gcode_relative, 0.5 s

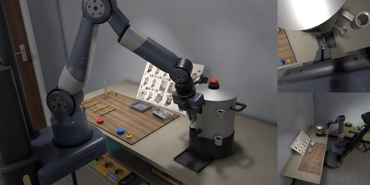R 398 -345 990, 34 0 -94, -1 -100 0, 5. Base. Camera -342 -832 1460, 64 67 -38, 71 -70 -6

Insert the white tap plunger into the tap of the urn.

G91 G1 X-0.4 Y-0.2 Z-22.9 A0.2 B0.1 C0.0 S4.8
